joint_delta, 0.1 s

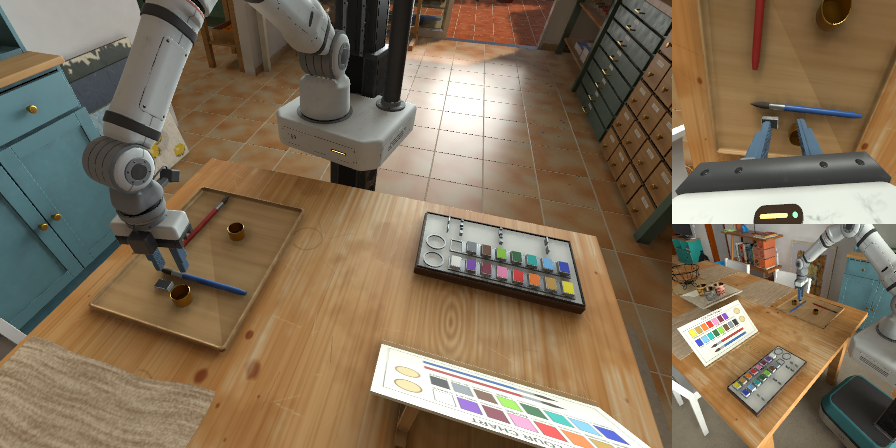R joints -4 47 86 0 47 -22, 673 44 66, 0 0 -100, -43 90 0, 36. Torso joints 454. Camera 866 519 574, -62 -36 -70, -52 86 1

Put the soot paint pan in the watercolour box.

R517524467500508542500
